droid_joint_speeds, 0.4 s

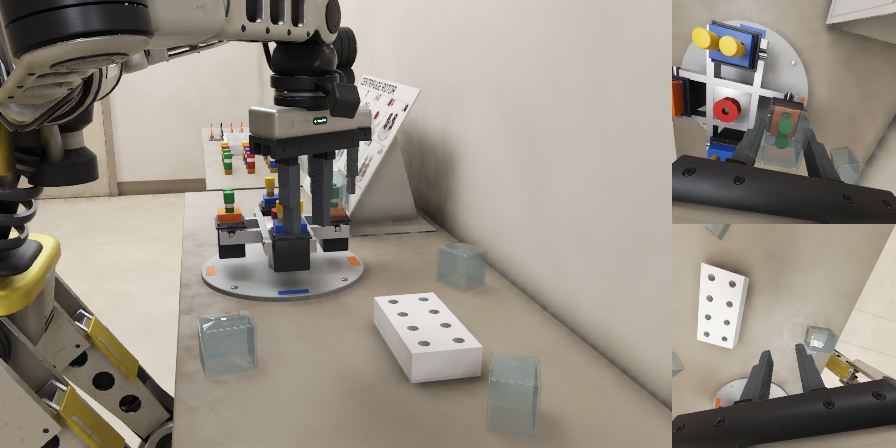R joints 127 70 -119 129 -77 88 -65, 330 -270 172, 0 0 -100, -86 -50 0, 30. L joints 106 21 -106 99 -77 78 -15, 419 40 132, 0 -1 -100, 100 0 0, 46. Torso joints 330. Base. Camera 225 -960 367, 19 94 -28, 98 -20 0

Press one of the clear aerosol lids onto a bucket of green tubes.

[0.00, 0.00, 0.00, 0.00, 0.00, 0.00, 0.00, 0.73, -0.05, -0.01, -0.03, 0.00, -0.05, -0.04, 0.02, 0.67, 0.000, 0.000, 0.000, 0.000]
